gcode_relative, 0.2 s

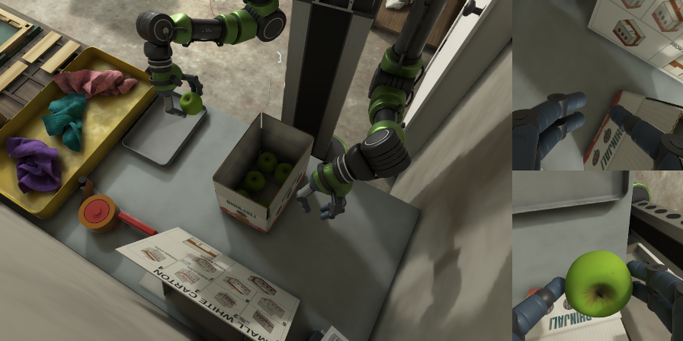R 318 -303 212, -15 32 -93, -97 12 20, 60, tips 0 -40 145, 12 37 147, -12 39 146. L 521 137 251, 29 -8 -95, 21 -97 14, 23, tips 0 21 145, 12 -20 147, -12 -20 147. Base. Camera 838 112 1062, -40 -16 -90, -36 93 -1

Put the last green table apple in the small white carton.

T1 G91 G1 X24.0 Y45.4 Z27.0 A1.8 B1.0 C6.1 S45.5
T2 G91 G1 X0.1 Y-0.3 Z0.0 A0.0 B0.0 C0.0 S23.4
